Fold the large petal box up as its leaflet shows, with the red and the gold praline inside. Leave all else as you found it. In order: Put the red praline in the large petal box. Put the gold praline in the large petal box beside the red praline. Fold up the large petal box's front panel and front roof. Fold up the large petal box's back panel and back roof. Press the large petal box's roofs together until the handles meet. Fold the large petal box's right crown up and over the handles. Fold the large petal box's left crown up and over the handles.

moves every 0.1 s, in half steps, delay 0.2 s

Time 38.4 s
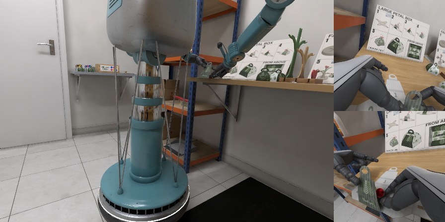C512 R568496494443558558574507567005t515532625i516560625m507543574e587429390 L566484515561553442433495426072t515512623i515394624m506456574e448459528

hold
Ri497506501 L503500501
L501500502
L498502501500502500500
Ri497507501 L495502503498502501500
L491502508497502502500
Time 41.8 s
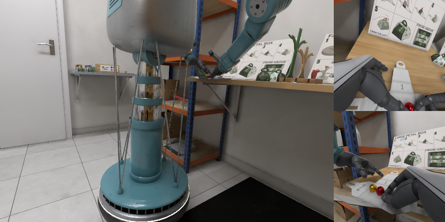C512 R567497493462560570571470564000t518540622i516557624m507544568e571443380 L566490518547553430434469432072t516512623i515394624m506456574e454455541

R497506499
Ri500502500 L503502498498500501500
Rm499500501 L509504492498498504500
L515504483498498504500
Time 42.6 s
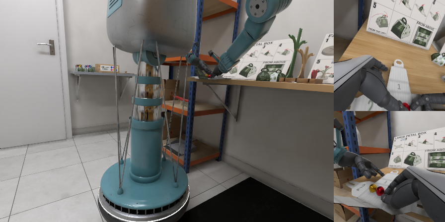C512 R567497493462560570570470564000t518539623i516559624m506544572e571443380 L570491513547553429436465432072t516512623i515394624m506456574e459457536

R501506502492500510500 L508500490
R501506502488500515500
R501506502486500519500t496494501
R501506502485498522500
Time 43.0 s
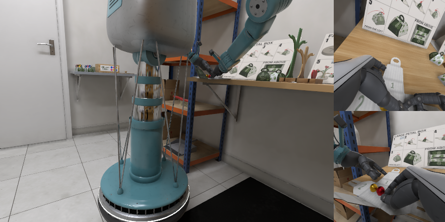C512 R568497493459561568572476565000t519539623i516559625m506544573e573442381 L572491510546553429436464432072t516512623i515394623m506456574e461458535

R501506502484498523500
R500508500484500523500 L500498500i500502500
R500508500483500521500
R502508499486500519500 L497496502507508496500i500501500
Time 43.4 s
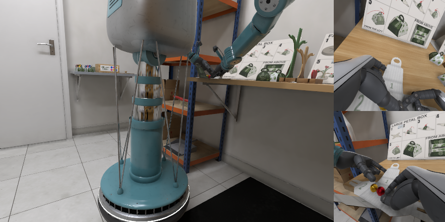C512 R568497493449560562574494567000t518536623i516559625m506544573e582434386 L572491510546553429436464432072t516512623i515394623m506456574e461458534

R503510501490500514500 L494490506516520487500
R503510501493500507500 L487484506523530480500
R503510501 L477480505525538476500
R503508501i499504501 L469482504527542475500
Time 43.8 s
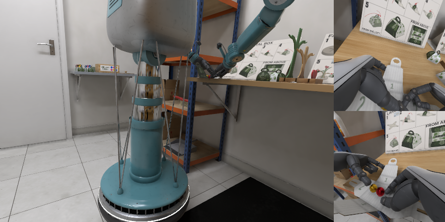C512 R568497494443558558574507567002t515533624i516557624m506544573e587430390 L571489511543556429428473436072t516512623i515395623m506456574e459455540

R502508499 L468484502529544471500
L466490499528542470500
L462496497528538470500i501500500
L459502489526528471500i500499500
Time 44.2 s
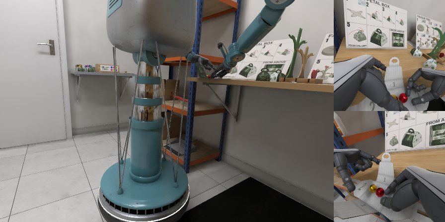C512 R569497494442558557574508567002t516532624i517556624m506544573e587429390 L564486511533563430409501459072t516512623i515395623m506456574e456446555

L458504480521514474500
L466504470512496482500
L480504466501476490500e431566395
L490504471492464496500e433570367
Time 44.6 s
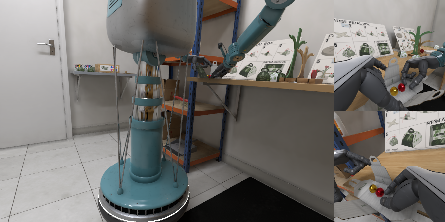C512 R569497494442558557574508567002t516532624i517556624m506544573e587429390 L555486508535569437406526476073t516512623i515393623m506456574e448445554

L497502481490464499500
L499504491491472501500
L501502497496484501500
hold
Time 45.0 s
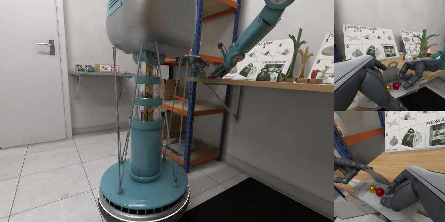C512 R569497494442558557574508567002t516532624i517556624m506544573e587429390 L554486503552564444416527452072t516512623i515394623m506456574e437457529

hold
hold
L504500502497502502500t500490502i500505502
L508498504493502504500t500484502i500510502
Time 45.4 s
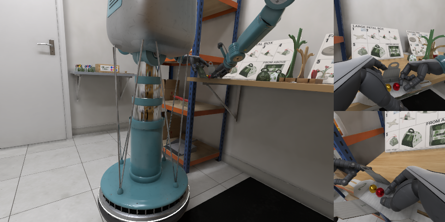C512 R569497494442558557574508567002t516532624i517556624m506544573e587429390 L554486503554564445417526450072t516512623i515394623m506456574e436457526

L514496507491502508500t499484501i500511502
L517496508488504510500t499488500i500512501
L517494511485504510500t500497500i500511500
L517494511485504510500t500497500i500503500
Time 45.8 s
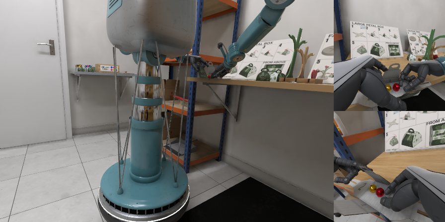C512 R569497494442558557574508567002t516532624i517556624m506544573e587429390 L556486504550563441416520450052t515497625i515404626m506456574e440457531

L517494511485504510500t501482499i501513501m500500499
L517494511485504510500t502466495i502527498m500500497
L517496511487502509500t503458489i503539493
L515494509488502508500t502474493i503531491m500500497
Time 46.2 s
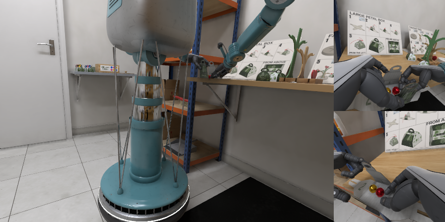C512 R569497494442558557574508567002t516532624i517556624m506544573e587429390 L559484506543559432413507451026t516480624i516421626m506456573e446455539

R501504497 L509496506492502506500t501480494m500500497
R502502499 L505498504t499495501i499500500m500500497
R502496499500502500500 L502500503498500501500t499501503i498492503m500500497
R500492500502504499500t500499500i499505501m500500502 Lt499509504i498487504m500500497
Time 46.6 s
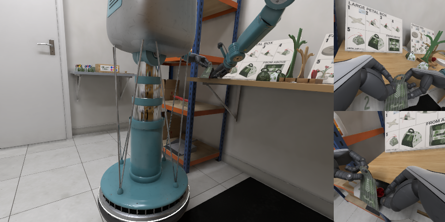C512 R569497494442559557574508567003t515533624i517557624m506544573e587429390 L561483507540556428412500452000t517458619i518445621m506456570e449453542

R497492502506510498500i499504501 Lt499508504i499492503m500500497
R493496504512518499500m500500501 Lt499504502i499497501
R493500504513522501500i500501500 Lt499522502i499485501
R493500504514524500500 Lt500505501i500501500m500500502
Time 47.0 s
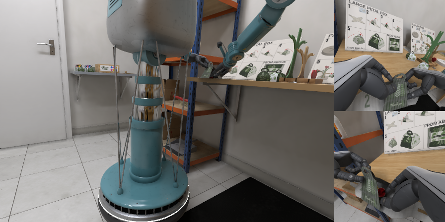C512 R569495495446557562578506563006t515532624i515562625m506544575e585432388 L561483507540556427412500452004t516464623i516433625m506456566e449453543

R494498506512520499500 Lt500515501i500486500m500500503
R495500503509516499500 Lt500515500i500491500m500500504
Li500488500m500500503
Lm500500503
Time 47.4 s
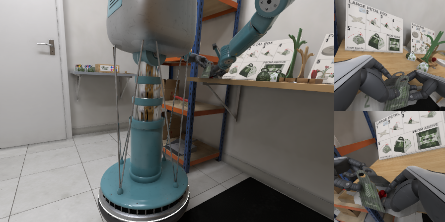C512 R568495496457551575587501549006t515532624i516562625m506544574e578439385 L561483507540556427412500452026t515480625i515422626m506456568e449453543

hold
R500500500 Lm500500502
hold
Lt500501500
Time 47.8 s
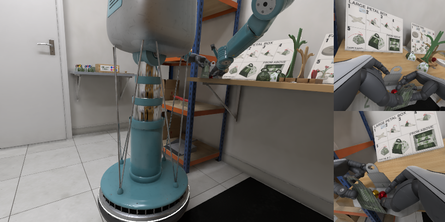C512 R568495496458550576588500548006t515532624i516562625m506544574e577439385 L561483507540556427412500452039t515490625i515416626m506456571e449453543

Rt500498500i499502500 Lt500497500i500503500m500500501
R501500502t500492500i499507500 Lt500471498i500521499
Rt500488500i499512500 Lt500494500i500502500m500500502
R502500503500496500500 L501500502500498500500i500503500
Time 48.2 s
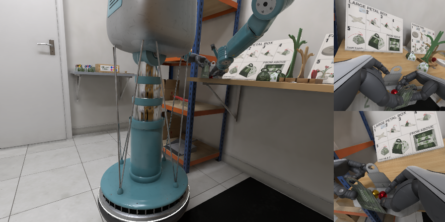C512 R568495496458550576588500548007t515531624i515563625m506544574e577439385 L561483507540556427412500452037t515489625i515417626m506456572e449453543

R503500505t500492500i500508500 L501500502500496500500t500504500i500502500
R503500505500496500500t500494501i500505501 L501500502500496500500t500494499i500509499
Rt500495501i500505501 Lt501486498i501513498m500500498
Rt500495501i500504500 L500500500500498500500t501484497i501512498m500500497
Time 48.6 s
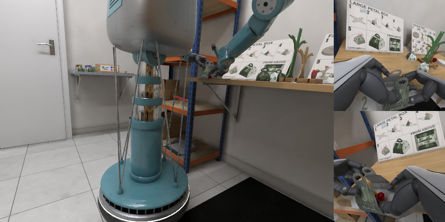C512 R568495497457550575587500550022t515521624i515572625m506544574e578439386 L562483507541556428413500450026t515482625i515425626m506457574e449454541

Lt500493498i500504499m500500497
Lt500498500i500501500m500500497
Li500501500m500500497
Rt500498500 Lm500500497
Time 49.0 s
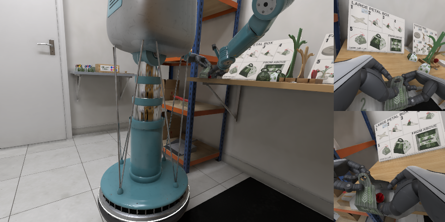C512 R568495497456550574586500551026t515518625i515575625m506544574e578439386 L562483507542556429414500449008t516469623i516436624m506457571e448454540

Rt500502499i500501500 Lt499499500m500500497
Rt500508499i500495500m500500499 Lt500497500i500502500m500500497
Rt501513498i501490499m500500497 Lm500499498
Rt501514498i501488498 Li500502500
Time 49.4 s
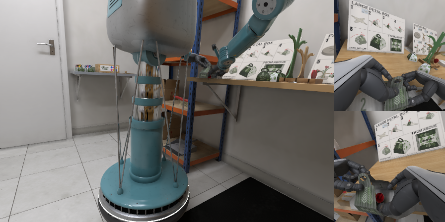C512 R568495497456550574586500551026t515519624i515575625m506544574e578439386 L562483508542556429414500449008t516470623i516436624m507456567e448454540

Rt500496501i500503501m500500501 Lt499498500i500502500
Ri499507501 L500502500i500503500
Lt499498500
Lt500498500i500503500
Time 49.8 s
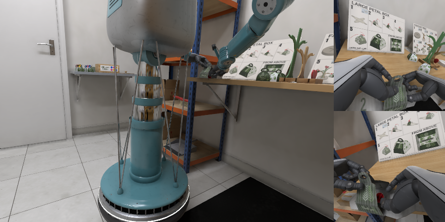C512 R568495497456550574586500551014t516527624i516569625m506544573e578439386 L562483508542556429414500449005t516467624i516438624m507456566e448454540

Rt500498500 L500502500t500497499
Rt500498500 Lt500497499i500503499
Rt500497500i500502500 Lt500497499
hold
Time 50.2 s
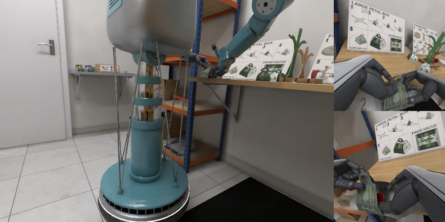C512 R568495497456550574586500551022t515521624i515573625m506544574e578439386 L562483508542556429414500449002t516465623i516441625m507456566e448454540

hold
Rt500497500 L500502500
Ri499502501
Li500501500
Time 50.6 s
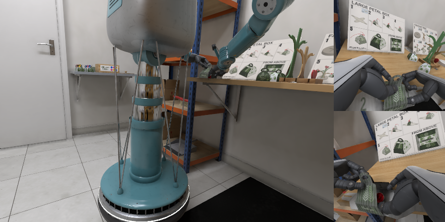C512 R568495497456550574586500551023t515520624i515573625m506544574e578439386 L562483508542556429414500449001t516464623i516442624m507456566e448454540

Ri499502500
hold
hold
Ri500502500
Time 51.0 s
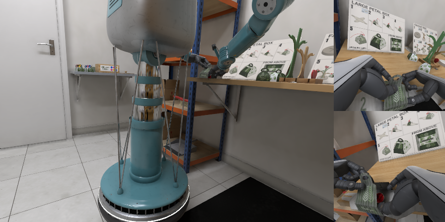C512 R568495497456550574586500551024t515519624i515574625m506544574e578439386 L562484508542556429414500449000t516464623i516441624m507456566e448454540

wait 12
Rt499498500
Li500502500
hold
hold
Lt500498500
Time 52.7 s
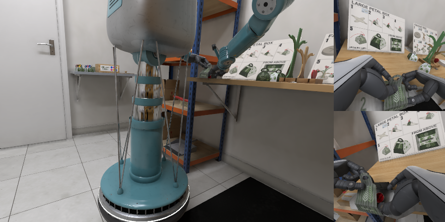C512 R568495497456550574586500551024t515519624i515574625m506544574e578439386 L562484508542556429414500449000t516464623i516442624m507456566e448454540

hold
Li500502499
hold
Lt499498500
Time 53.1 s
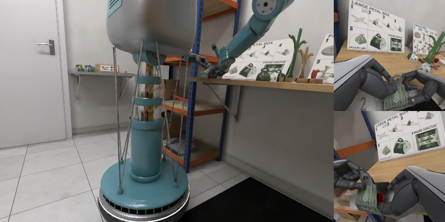C512 R568495497456550574586500551025t515519624i515574625m506544574e578439386 L562484508542556429414500449000t516463623i516442624m507456566e448454540

Rt500498501i500501501 Li500502500
Lt500498500
hold
Ri500501500 Lt500497499i500503499
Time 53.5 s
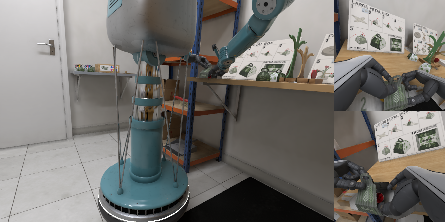C512 R568495497456550574586500551025t515519625i515574626m506544574e578439386 L562484508542556429414500449000t516463624i516443624m507456566e448454540

hold
hold
Rt500499499i500502499
hold
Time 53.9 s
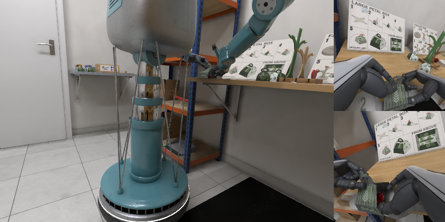C512 R568495497456550574586500551024t515519625i515574626m506544574e578439386 L562484508542556429414500449000t516461623i516444624m507456566e448454540

Lt500499500
hold
hold
hold
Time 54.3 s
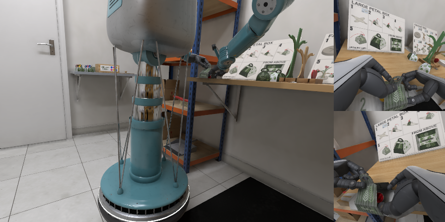C512 R568495497456550574586500551024t515520624i515574625m506544574e578439386 L562484508542556429414500449000t516461623i516444624m507456566e448454540

hold
hold
Rt500498501i499501501
hold
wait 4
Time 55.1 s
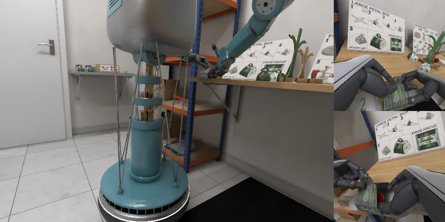C512 R568495497456550574586500551024t515519625i515574626m506544574e578439386 L562484508542556429414500449000t516461623i516444624m507456566e448454540

hold
hold
Rt501498500
hold
hold
Ri500502500 Lt501499500
R500500500
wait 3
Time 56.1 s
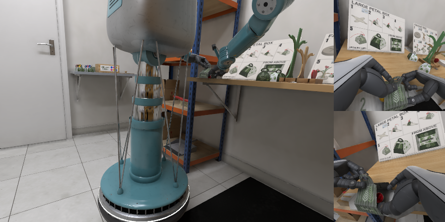C512 R568495497456550574586500551025t515519625i515574625m506544574e578439386 L562484508542556429414500449000t517461623i516444624m507456566e448454540

Ri500501499
Rt500498499
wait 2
Rt500499500i500502501
hold
Lt499498499
Rt500499501
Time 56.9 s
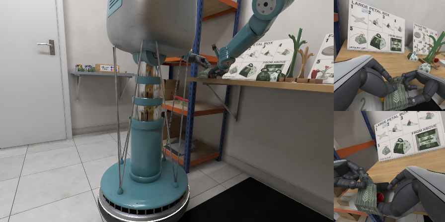C512 R568495497456550574586500551025t515519624i515574625m506544574e578439386 L562484508542556429414500449000t517461623i516444624m507456566e448454540

hold
Lt500499500i500502500
hold
Ri500501500
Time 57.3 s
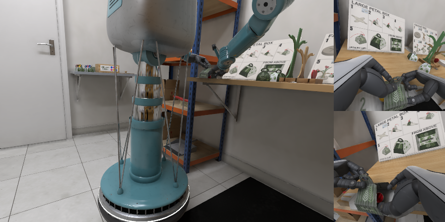C512 R568495497456550574586500551024t515520624i515575625m506544574e578439386 L562484508542556429414500449000t516460623i516444624m507456566e448454540

Lt500498500
Rt499499500 Li500502499
hold
Li500503499
Lt500497499
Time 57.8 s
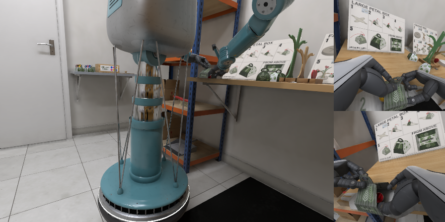C512 R568495497456550574586500551024t515520624i515574625m506544574e578439386 L562484508542556429414500449000t516460624i516445624m507456566e448454540

Ri499500500 Lm500500499
Lt501497499
Li501504499
Lt501497499m500500499
Lt500496499
Rt500499500 Li500504499m500500499
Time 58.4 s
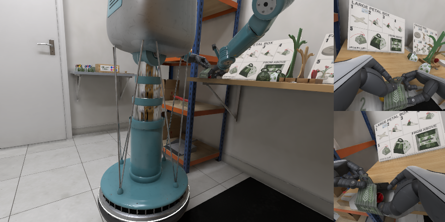C512 R568495497456550574586500551024t515519624i515574625m506544574e578439386 L562484508542556429414500449000t516460624i517446624m507455565e448454540

Lm500500499
Lt500495498i500505498
hold
Lt501494498i501506498
Rt501499500 Lm500499499
Ri501501500
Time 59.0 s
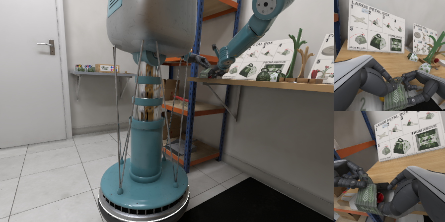C512 R568495497456550574586500551024t515519624i515574625m506544574e578439386 L562484508542556429414500449000t516459623i516446624m507455563e448454540

hold
Lt501493498i501506498
R502500499
R506498491i500501501 Li501507498
R508498480
R500496474499512498500
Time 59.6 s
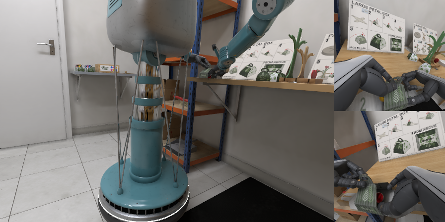C512 R569495497456550574586500551025t515519624i516574625m506544574e578439385 L562484508542556429414500449000t516459624i516446625m507454563e448454540

R487496470497528499500t500501500i500499499 L500502500499500498500
R471498471494544499500 L500502500496500498500
R461500470494554499500 L500502500493500497500
R457500471493558500500 L500502500492500496500
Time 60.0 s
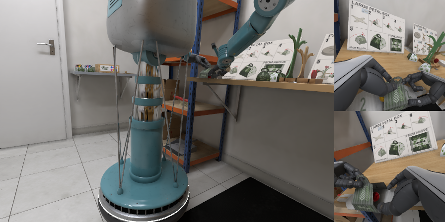C512 R568494491467552579592500538025t516519624i516574626m506544574e575440381 L562484508542555428414500449000t517459624i516447625m507454563e448454541

R460500472493556500500 L498502501492500496500t500494498i501506498
R463506477494550499500 L499502503492500496500t500496499i501503499m500501501
R470516484496542498500 L501502502491500494500
R486532493496528498500 L501502502491500494500i500503499m500501502
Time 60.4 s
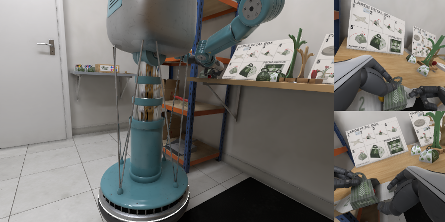C512 R561494485500556583600501499024t516520624i516574625m506544574e561451383 L561484508544550425414500449000t517459624i516447625m507454563e448453543

R501540502 L500504500491500497500t500496499
R517532511 L500502500493500497500
R524516515498498501500i499501501 L500502500495500496500
R522492512494492502500 L500500500496500498500
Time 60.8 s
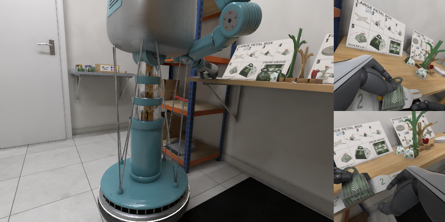C512 R560502484515558580598500482024t516520624i516574625m506544574e555455387 L562484508546543422414500449000t517460624i516446625m507456564e449451547

R518476505491482501500 L500500500
R514472500494466502500
R516472499497452499500i500501500
R520472501500444500500i500503500
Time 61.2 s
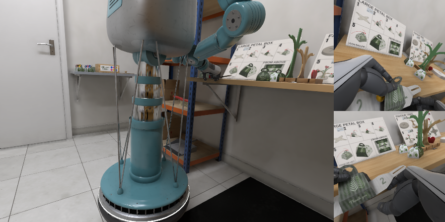C512 R563499485507561579600500492023t516520624i515572626m506544574e562451384 L562484508546541421414500449000t517460624i516446625m507456565e449450548

R520476501500442500500i500503500
R523474502500446500500
R528472506500454500500i501500500
R530472509500466500500i500499500
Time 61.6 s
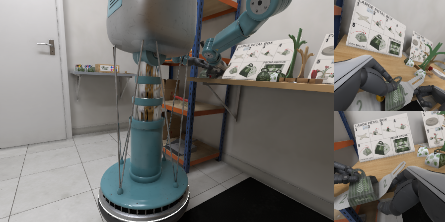C512 R566494485476562575595500531024t516520624i515574626m506544574e575437377 L562484508546541421414500449000t517460624i516446625m507456565e449450548

R532470512500474500500
R529466515500482500500
R525464517500490500500e535458517
R514464517e536458522
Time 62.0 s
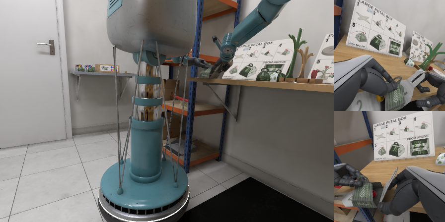C512 R571487487459562567585500552024t516520624i515574626m506544574e584428378 L562484508546541421414500449000t517460624i516446625m507456565e449450548

R505464518500498500500e532464522
R493470522e525472527
R486476526e522478533
R480486532e518490541
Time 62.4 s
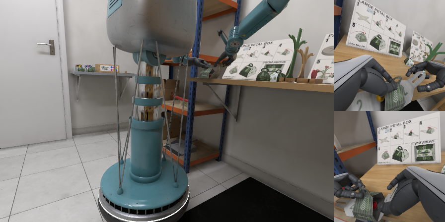C512 R574480491457562566583500555024t516520624i515574626m506544574e590420383 L562484508546541421414500449000t517460624i516446625m507456565e449450548

R477496534
R481500529 L501502502
R487502520
R492502510 L501500502
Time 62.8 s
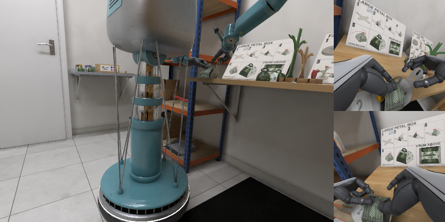C512 R569477498457562566583500555024t516520624i515574626m506544574e593420391 L562484508546541421414500449000t517460624i516446625m507456565e450450548

hold
hold
hold
Lt499496499i501505499m500500501
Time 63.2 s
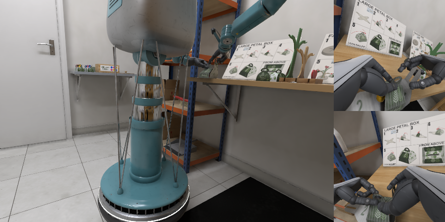C512 R568478500457562566583500555024t516520624i515574626m506544574e593421393 L562484508546541421414500449000t517460624i516446625m507456565e450450548

hold
hold
hold
hold
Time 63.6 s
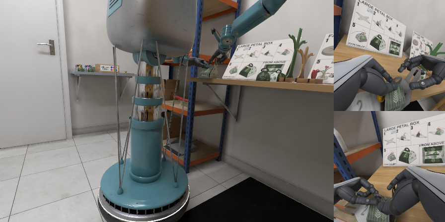C512 R568478500457562566583500555024t516520624i515574626m506544574e593421393 L562484508546541421414500449000t517460624i517447625m507456565e450450548

hold
hold
hold
hold
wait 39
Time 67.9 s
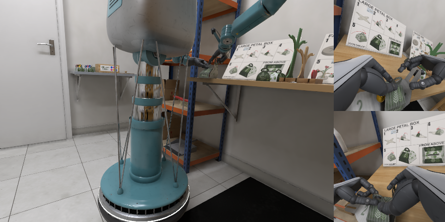C512 R568478500457562566583500555024t516520624i515574626m506544574e593421393 L562484508546541421414500449000t517460624i517447625m507456565e450450548

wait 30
R507502493505496504500t499498500i500501500
R513504484510494508500t499497500i500503500
R522508471515490512500 L502500499
R526512464519488514500t500498500
R526518464518492512500
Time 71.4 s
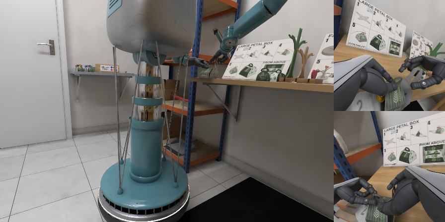C512 R570478498452556567581500558027t515518624i515576626m506544574e590423386 L562484508546541421414500449000t517460624i517447625m507456565e450450548

R520520472514496510500
R514518481513498508500
R517522479510500508500e404578475
R523536470510502508500e399576485
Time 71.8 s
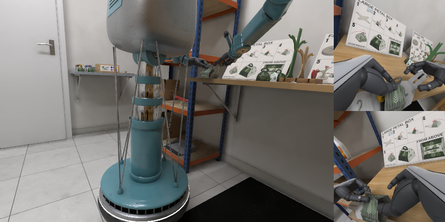C512 R574481491444544570578500563028t515517624i515577626m506544574e576435375 L562484508546541421414500449000t517460624i517447625m507456565e450450548

R528544462510502508500e412562498
R526542466e438542507
R523536470504502502500e463524510
R517526479
